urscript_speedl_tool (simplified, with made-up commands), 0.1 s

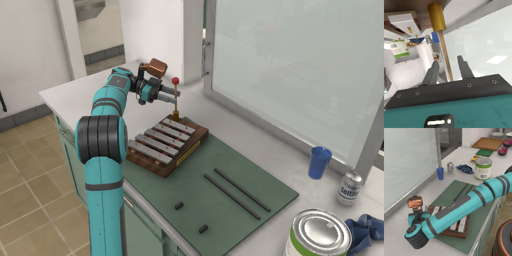R -57 701 1162, 95 20 -23, 23 0 97, 45. Camera 865, 1 59 81, 100 -1 0

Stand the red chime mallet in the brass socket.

speedl(in_tool([0.012, -0.002, -0.203, 0.00, 0.00, 0.00]), a=5)
rq_move(151)
